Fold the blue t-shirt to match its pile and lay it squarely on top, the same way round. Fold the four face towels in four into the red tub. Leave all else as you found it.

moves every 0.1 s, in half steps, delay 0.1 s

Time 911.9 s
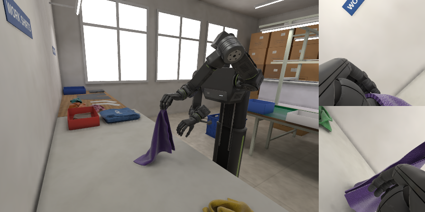C513 R540594461457589487435459436049t513509605i518570606m503570605r489570602l477572592e577589554 L507550450454582465571557540000t513465603i517453605m503452604r490457602l477455592e581475436

R508506480529478522500t500501500i500499500m500499500
R507506479529478522500i500500499r500499500
R507508479529478522500t500506500i500497500e460490481
R505510480529478522500t500501500i500500499l500499500e457490481
R505510480529478525500i500500501
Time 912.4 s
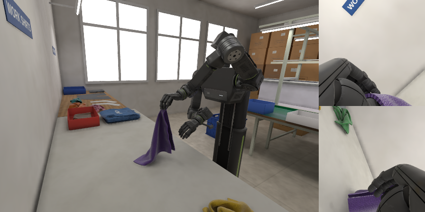C513 R540595457444583497452465419046t513511605i518568605m503570605r489570602l477572592e570587550 L507550450454582465571557540000t513465603i517453605m503452604r490457602l477455592e581475436

R502512480529478525500i500501500
R501510479529478522500
R501512479529478522500i500499500m500499500e463484478
R500512480529476522500e460482478
R498514479529476522500t500501500r500499500e461482480
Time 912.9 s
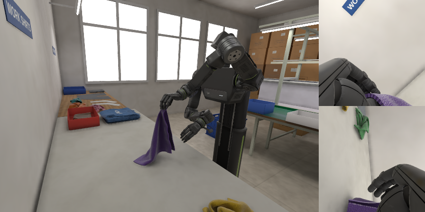C513 R540598452429571504473478406046t513510605i518569606m503569605r489570602l477571592e564584545 L507550450454582465571557540000t513465603i517453605m503452604r490457602l477455592e581475436

R497516480529478522500t500500499e461480477
R495516479529478522500t500501500e463480475
R494516477529478522500t500499500e457474473
R492514479527478521500t500500501e454472473
R494510486519484515500e464476480
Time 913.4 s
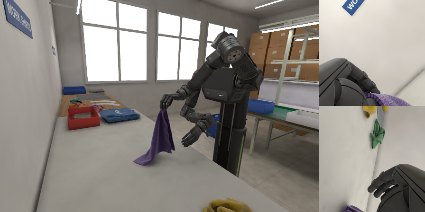C513 R539600448419559506489494401046t513510604i518568606m503569605r489569602l477571592e556580540 L507550450454582465571557540000t513465603i517453605m503452604r490457602l477455592e581475436

R497504494511492508500
hold
hold
hold
R490504504499506501500t500498500i500502500m500502500r500502500l500502500e489494495
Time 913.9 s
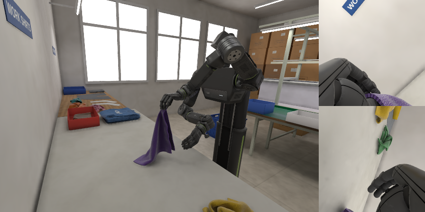C513 R538601447416554506494500400045t513511605i518568606m503569605r489569602l477571592e553578539 L507550450454582465571557540000t513465603i517453605m503452604r490457602l477455592e581475436

R478510509500514503500t500496500i500503500m500503500r500503500l500503500e481488488
R466514512500520506500i500504500m500504500r500504500l500503500e484488488
R461514515500522506500t500496500r500503500l500502500e498494487
R462514514500522506500t500496500i500504500m500503500r500504500e513502493
R465514513500522506500l500502499e521506492
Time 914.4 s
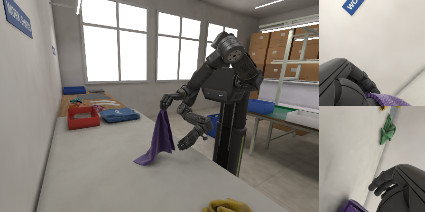C513 R531604449416551517480500402056t512505605i518573606m503573605r489574602l477575592e552577537 L507550450454582465571557540000t513465603i517453605m503452604r490457602l477455592e581475436

R475510512502516504500e517506494
Rm500501500
Rl500501500
hold
hold
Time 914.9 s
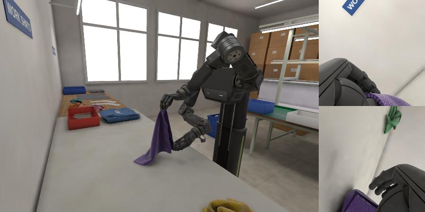C513 R528605450416550522475500403058t512504605i518575606m503574605r489575602l477577591e554578536 L507550450454582465571557540000t513465603i517453604m503452604r490457602l477455592e581475436

R494500506
R486500509
R479502513
R478502515
R476502516e495504517
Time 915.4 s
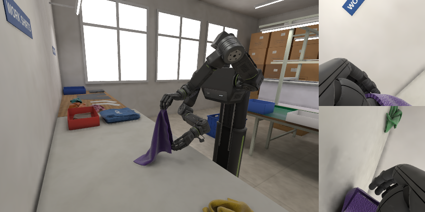C513 R526606452416550522475500403058t512504605i518575606m503575605r489575602l477576591e553578538 L507550450454582465571557540000t513465603i517453605m503452604r490457602l477455592e581475436

R475500518e499506518
R472500520e506512523
R468500522e509514525
R471500522e510514524
R475500520499500501500i500499500m500499500r500499500l500499500e508510521
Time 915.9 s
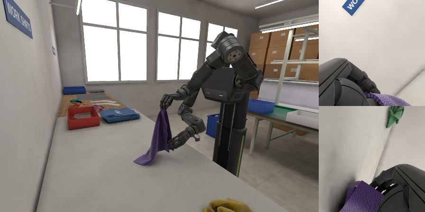C513 R519606456416550522475500403058t512504605i518575606m503575605r489575602l477576591e554580543 L507550450454582465571557540000t513465603i517453605m503452604r490457602l477455592e581475436

R488500519i500500499r500496500l500496500e505508518
R502500518499498501500t500506500i500497500m500498500r500495500l500495500e505508518
R516500518t500502499i500499500r500499500l500501500e510510518
R524498518500496500500i500497500m500498500r500499500l500501500e516512518
R523498516t500499500r500498500l500498500e516512515
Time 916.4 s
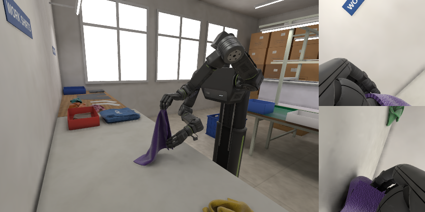C513 R520606459416550520476500403053t513507604i518573605m503573605r489572602l477575592e555582547 L507550450454582465571557540000t513465603i517453605m503452604r490457602l477455592e581475436

R523498514t500507500i500494500m500496500r500493500l500492500e514510514
R520500514t500503500i500499500m500499500r500497500l500497500e514508511
R520500511500498500500t500509500i500497500m500498500r500497500l500498500e517508511
R517500511t500499500i500499500m500499500r500502500l500503500e516508510
R516498510t500499500i500499500l500502500
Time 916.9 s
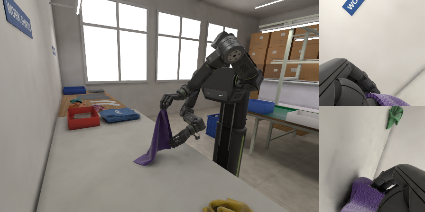C513 R524606461416550519478500403044t513513605i518568605m503570605r489567602l477569592e559584550 L507550450454582465571557540000t513465603i517453605m503452604r490457602l477455592e581475436

Rm500499500
R507498504
hold
hold
hold
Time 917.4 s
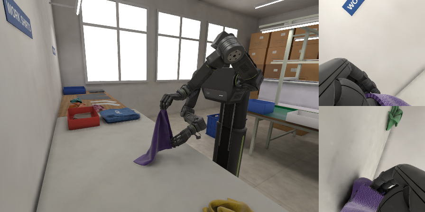C513 R525606462416550519478500402046t512510605i518568605m503569605r489569602l477571592e560585551 L507550450454582465571557540000t513465603i517453605m503452604r490457602l477455592e581476436

hold
hold
hold
hold
hold
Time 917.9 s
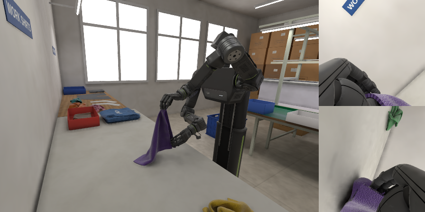C513 R525606462416550519478500402046t512510605i518568605m503569605r489569602l477571592e560585550 L507550450454582465571557540000t513465603i517453605m503452604r490457602l477455592e581476436

hold
hold
R503498500t500502500i500498500m500497500r500498500l500497500
Rt500505500m500499500r500494500l500494500e513502498
R504498498t500502500i500498500m500498500r500498500l500498500
R506498500t500505500i500495500m500495500r500495500l500495500
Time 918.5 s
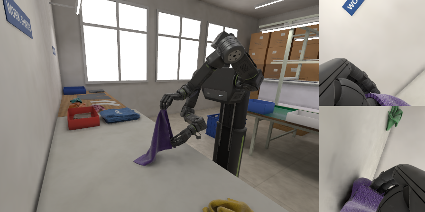C513 R525606462416550519478500403042t513513605i518566605m503567605r489566602l477567592e561585550 L507550450454582465571557540000t513465603i517453605m503452604r490457602l477455592e581475436

R506498500t500504500i500495500
R506498500t500504500i500495500m500495500r500495500l500495500
R504500498t500504500i500495500m500495500r500496500l500496500
R506500497t500502500i500499500m500499500r500494500l500495500
Rt501509498i500496499m500497499r500495500l500495500
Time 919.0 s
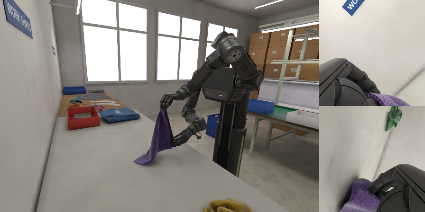C513 R526606461416550519478500403030t513518605i518560605m503561605r489560602l477562592e562585550 L507550450454582465571557540000t513465603i517453605m503452604r490457602l477455592e581475436

R501498496t500504500i500496500m500495500r500496500
R500498494t500504500r500497500l500497500
R500498494t499502501i500497501m500496501r500495500l500495500
R500498494t500503500i500496500m500495500l500496500
R500498494t500504500i500495500m500494500r500495500l500495500
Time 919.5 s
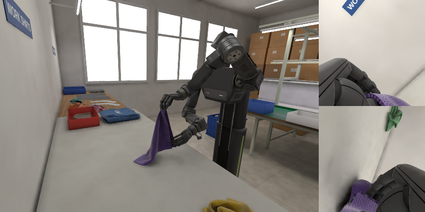C513 R526606460416550519478500403020t513523605i518555606m503555606r489553602l477555592e562585549 L507550450454582465571557540000t513465603i517453605m503452604r490457602l477455592e581475436

R500498494t500505500i500494500m500494500
R500500494i500495500m500494500r500496500l500496500
R500500494t500504500i500495500
R500498494t500502499i500498499m500498499r500495500l500496500
Rt501509497i500495498m500497498r500493500l500493500
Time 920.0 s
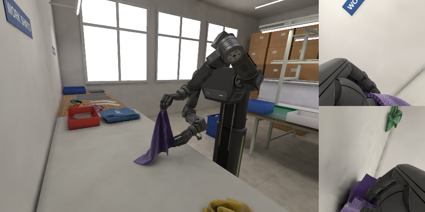C513 R526606458416550519478500403006t513529605i518548606m503547606r489548602l477550592e562584547 L507550450454582465571557540000t513465603i517453605m503452604r490457602l477455592e581475436

Rt501516494i500491497m500495498
Rt502519492i499490496m500494498
hold
Ri499490496
Rt502517493
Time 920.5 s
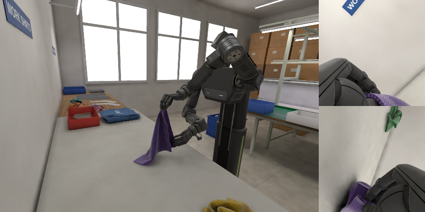C513 R526606458416550519478500402000t513534603i517546605m503544604r489541602l476543592e562584547 L507550450454582465571557540000t513465603i517453605m503452604r490457602l477455592e581475436

Rr500499500l500499500
hold
Rt502518493i499489496m501495498
hold
Rr500499500
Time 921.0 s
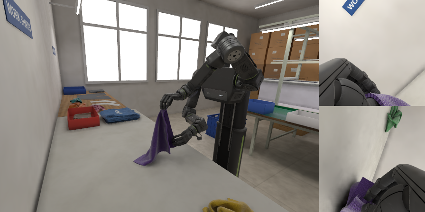C513 R526606458416550519478500402000t513534604i518546605m504544605r489541603l476542592e562584547 L507550450454582465571557540000t513465603i517453605m503452604r490457602l477455592e581475436

Rt502518492i499488495m500494498l500499500
Rr500498500
hold
Rt502519491i499487495l501499500
hold
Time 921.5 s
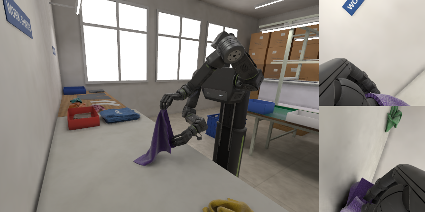C513 R526606458416550519478500402000t513534604i518546605m503544605r489539603l476541592e562584547 L507550450454582465571557540000t513465603i517453605m503452604r490457602l477455592e581475436

hold
Rl500499500
R497498506500498500500 L501498499
R488490521501492493500m500494497 L503498489501508499500e516510471
R475480540504486487500 L504498476504514496500e534518444
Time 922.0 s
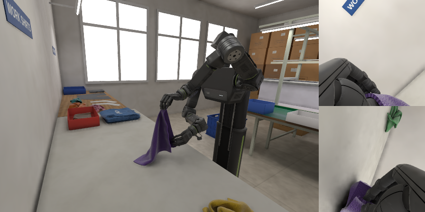C513 R525606458416550519478500402000t513534604i518545606m503544605r489539603l477540592e561584548 L507550450454582465571557540000t513465603i517453605m503452604r490457602l477455592e582476435

R467470552504480482500 L505498466506520494500e549522428
R466466553504478482500m501494497 L506498462507522496500e555522428
R467464552505478480500 L506498462507524496500e557520435
R470462552505480480500 L506496465507524496500e558520439
R474462547505480480500 L508498466507524496500e560526441
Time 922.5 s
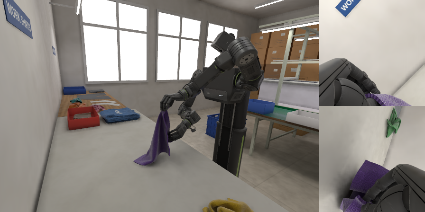C513 R519600467421560509492505400000t514534604i518545606m503543605r489539603l477540592e552583561 L507550443453585474579553532000t514465603i517453605m503452604r490457602l477455592e592479421

R475462543504480479500 L509498467507524496500e560532444
R480462536504478479500 L509498470507524496500e558532448
R482462530504478479500 L509498470506522494500e554530455
R486460523505478480500 L511498471506522494500
R492458517505480480500 L514496474506522494500
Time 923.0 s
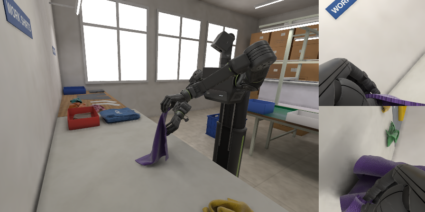C513 R514592475431572499510508401000t514534604i518545606m503543605r489539603l477540592e542578570 L509550436454588487585548520000t514465603i517453605m503452604r490457602l477455592e604485411

R499458510508480480500 L514496477504522496500e545516474
R504456507510480481500e448462497 L515496478503522494500e542516476
R510454507511480480500e439452494 L515498478501522496500e538516481
R516452510511480480500e433444497 L515498481500522494500e534510485
R521452512514482480500e436440497 L515498481500520494500e529504489
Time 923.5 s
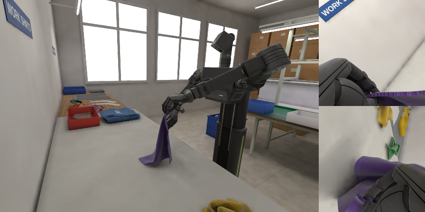C513 R516584477442581495526512404000t514534604i518545606m503543605r489539603l477540592e531570570 L511550432456589496589545507000t514465603i517453605m503452604r490457602l477455592e613488406

R526450514514482480500e440438496 L515498484500520494500e524500492
R531450513514482480500e440430496 L517498486501520493500e521498495
R534450513514480480500e441424498 L517498486500520494500
R536452515514482480500e443422498 L515498487500520494500
R536454518514482480500e452426498 L515498487500520494500
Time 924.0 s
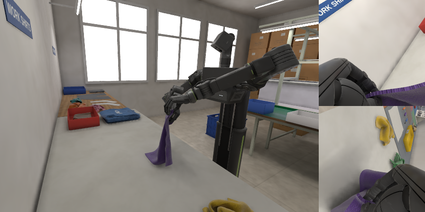C513 R521575479453588495539516409000t514534604i518545606m503543605r489539603l477540592e519556569 L514550429459591502591541495000t514465603i517453605m503452604r490457602l477455592e618487405

R537456516512482479500t501519492e460434495 L515498490500520494500
R536460515512482481500e466438492 L515496493500520494500
R537462513512484484500e470442491 L517498494500518494500
R538464512511488488500e473442488 L515496495500518494500
R540468510511490491500e477444486 L516496498498516496500
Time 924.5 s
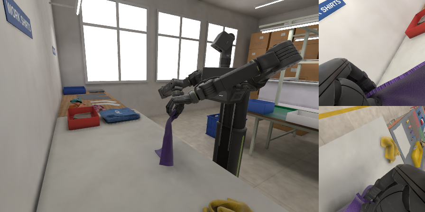C513 R529567482464593499552518416000t514535604i518546606m503543605r489539603l477540592e512543568 L517550427463593507591538483000t514465603i517453605m503452604r490457602l477455592e619483406

R541468509511492491500e480446483 L518496501498516496500e506496500
R541468509511492491500e483448481 L523498500497514494500
R544470509511492491500e485450478 L525500499497514494500
R547470509510492493500e488450475 L528500499497516494500
R550472509510492493500e488448478 L527498504498516496500
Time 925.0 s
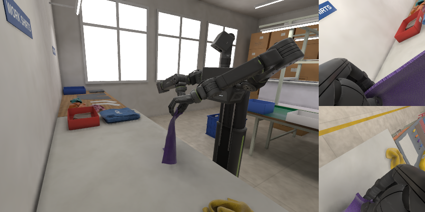C513 R538560484470595504558522422000t514535604i518546606m503543605r489539603l477540592e509533564 L522550426467594510590534471000t514465603i517453605m503452604r490457602l477455592e622482406

R550472509510492493500e491448475 L528498505498516496500
R550472509511492494500e491446475 L528498508498516496500
R551474507511492494500e492444473 L530498509498514496500
R554474507511492494500e496440466 L531496511498514496500
R555476506511492491500e497440472 L533496512498514496500
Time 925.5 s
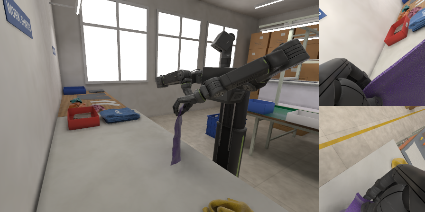C513 R547555485473596509563525426000t514535604i518546606m503543605r489539603l477540592e507521559 L527550427471595512587532462000t514465603i517453605m503452604r490457602l477455592e626483405

R557478507511492491500e501440467 L534498513498516496500e524512492
R558478506511492491500e504442467 L534498516498516496500e521512492
R560480507511492494500e506442465 L534498516498516496500e521512492
R561482506510492493500e511444463 L534496519498516496500e521508495
R557486507510494493500e511448466 L533496518498514496500e518508495
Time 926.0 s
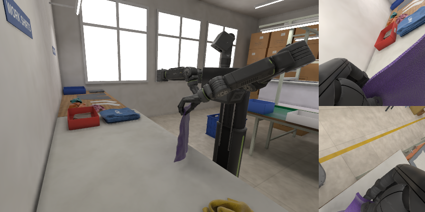C513 R559551486477596516568527432000t514535604i518546606m503543605r489539603l477540592e508509551 L533550430475596514583529453000t514465603i517453605m503452604r490457602l477455592e631484404

R541490506e508464477 L524496515e513506498
Le504504498
R507498504501498499500
hold
hold
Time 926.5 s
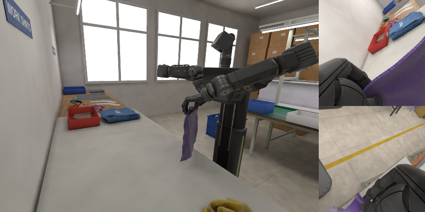C513 R565550486480596519571528435000t515535604i518546606m503543605r489539603l477540592e509504548 L537550432477596515581527449000t515465603i517453605m503452604r490457602l477455592e633485404

hold
hold
hold
L502498504
L500498506
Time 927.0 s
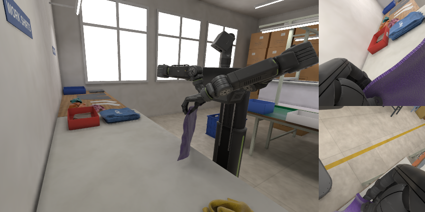C513 R565550486480596519571528435000t515535604i518546606m503543605r489539603l477540592e509504548 L537550432477596515581527449000t515465603i517453605m503452604r490457602l477455592e633485404

hold
hold
hold
hold
hold
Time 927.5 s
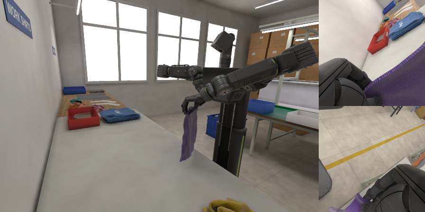C513 R565550486480596519571528435000t515535604i518546606m503543605r489539603l477540592e509504548 L537550432477596515581527449000t515465603i517453605m503452604r490457602l477455592e633485404

hold
hold
hold
hold
hold
